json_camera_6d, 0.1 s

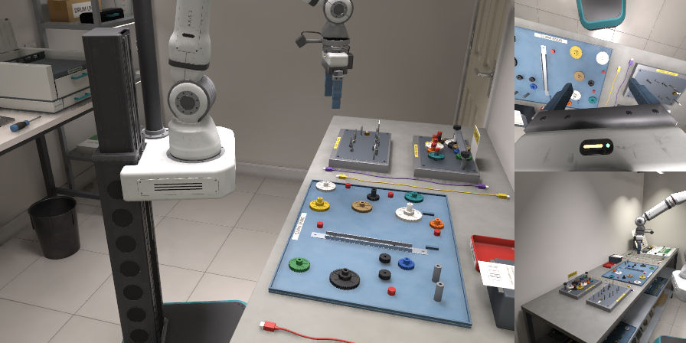R 197 -195 1223, 0 91 42, -3 -42 91, 106. Base. Camera 615, 0 -91 -42
{"arm": {"position": [0.197, -0.195, 1.223], "rotation": [-1.000, 0.016, -0.023, -0.028, -0.421, 0.906], "gripper": 0.106}, "base": [0.000, 0.000, 0.000]}

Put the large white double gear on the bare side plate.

{"arm": {"position": [0.227, -0.164, 1.210], "rotation": [-1.000, -0.002, 0.017, 0.016, -0.422, 0.907], "gripper": 0.066}, "base": [-0.001, 0.000, 0.000]}
